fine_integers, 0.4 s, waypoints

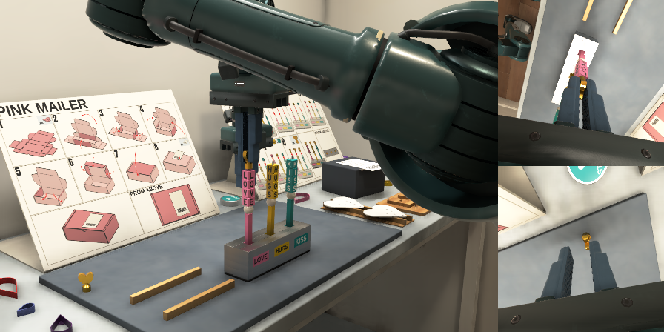R 642 -189 77, 0 0 -100, -15 -99 0, 21. L 423 64 206, -1 0 -100, 99 15 -1, 6. Base. Camera -101 686 370, 63 -75 -22, -76 -65 1
64228,-18869,7701,-31326,2354,-61,2097,42313,6388,20553,-20449,-23729,135,611,0,0,0

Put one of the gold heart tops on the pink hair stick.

64216,-18888,7710,-31326,2355,-61,2097,42334,6403,20458,-26089,-17319,96,2010,-18,-6,1
